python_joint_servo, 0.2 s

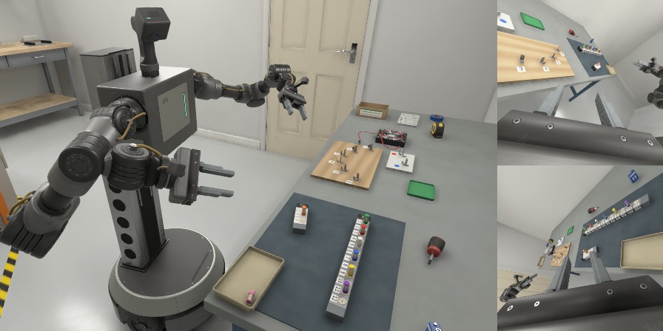R joints 12 70 34 120 -69 8 -47, 499 -446 205, 79 50 -34, 20 -74 -64, 36. L joints 55 53 -25 113 -64 10 -73, 557 214 156, 40 -83 -38, -73 -54 42, 60. Torso joints 571. Camera 714 -1014 571, -25 85 -47, 96 28 0
right.servo_j([0.203, 1.216, 0.589, 2.093, -1.203, 0.143, -0.828])
right.gripper.move(0.036)
left.servo_j([0.965, 0.917, -0.435, 1.979, -1.122, 0.175, -1.280])
left.gripper.move(0.060)
torso.move(0.571)

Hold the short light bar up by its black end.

right.servo_j([0.198, 1.145, 0.588, 2.005, -1.184, 0.267, -0.867])
left.servo_j([1.026, 0.786, -0.524, 1.910, -1.136, 0.141, -1.353])
